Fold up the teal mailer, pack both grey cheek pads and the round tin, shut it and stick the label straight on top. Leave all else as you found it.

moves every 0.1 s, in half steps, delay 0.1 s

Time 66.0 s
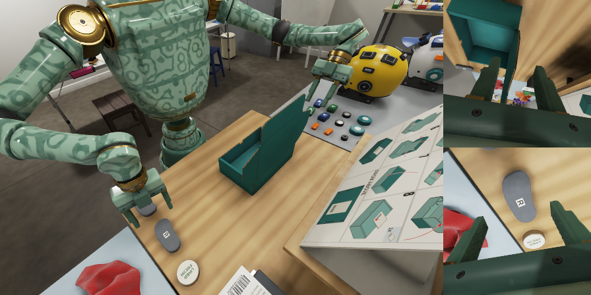C543 R444624317508599488584500554083e370557338 L571597399457580458571502429043e557563482

hold
hold
hold
R507524493500498500500 L500500502
R513548485500494500497
R514558483500492500500
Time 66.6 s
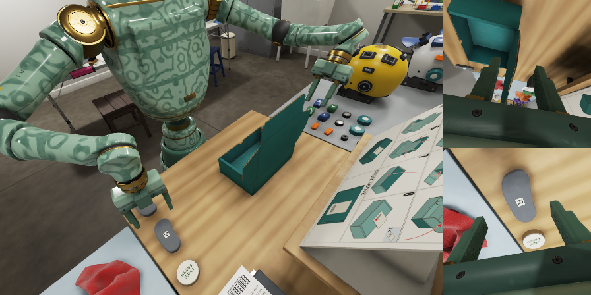C543 R445626317508599488584500555083e371558338 L571597399457580458571502429043e557563483

R513556485500492500500
R509558489
R503556494498498500495
R502544500
R500528502
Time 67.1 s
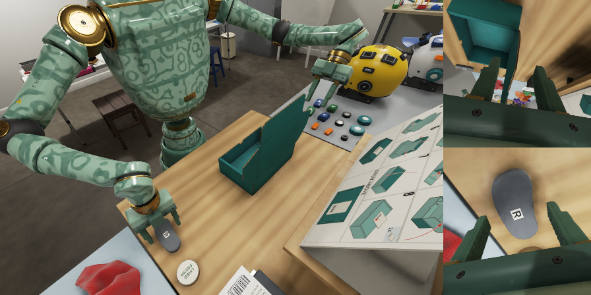C543 R448642313508599489580500559075e378567340 L571597399457580458571502429043e557563483

R498512502
R498502500
hold
R500498500500500500473
hold
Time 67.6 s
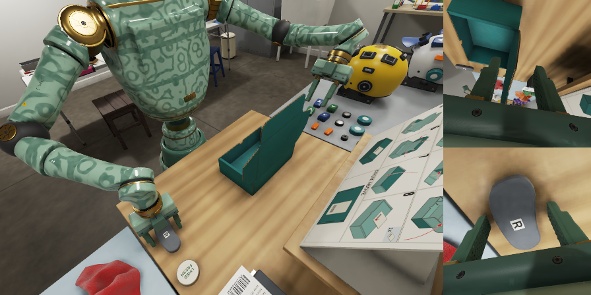C543 R448646313508599489580500559075e378569341 L571597399457580458571502429043e557563483

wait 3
R500500500500500500494
hold
hold
R500458500
R500416500
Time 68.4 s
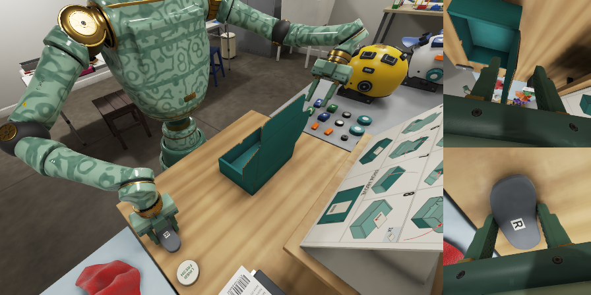C543 R448645313508599489580500559052e378568340 L571597399457580458571502429043e557563483

R507400507
R518408516
R539430533502498500500
R561454551500496500500
R574476562500494500500
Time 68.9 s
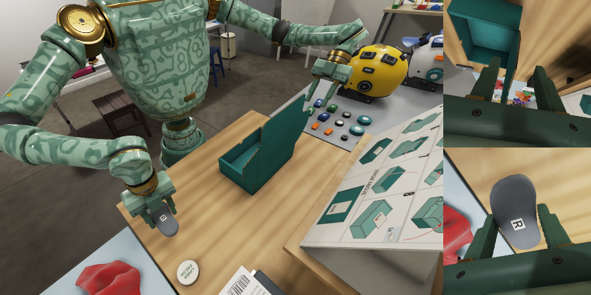C543 R453624317508599489580500560052e378561337 L571597399457580458571502429043e557563483

R576490563500494500500
R576496563500496500500
R576498563500496498500
R574498563500494498500
R574498563502494500500
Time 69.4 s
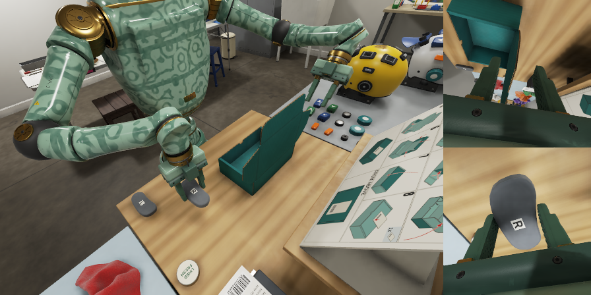C543 R475621336509599489577500564052e400569337 L571597399457580458571502429043e557563483

R576498565502494500500
R576498565
R574496565500496498500
R574496563500494498500
R574498563500494500500
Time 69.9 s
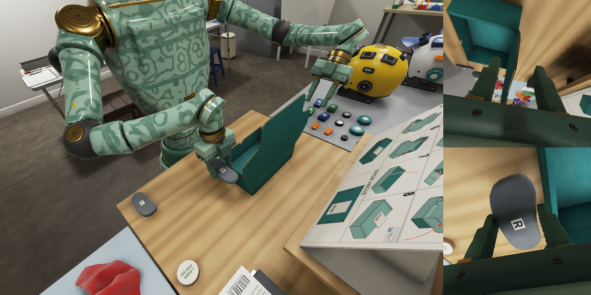C543 R495620354509599490574500567052e422572341 L571597399457580458571502429043e557563483

R576496563500496500500
R576496565500496498500
R570496560500494498500e572506544
R541498536
R513498513
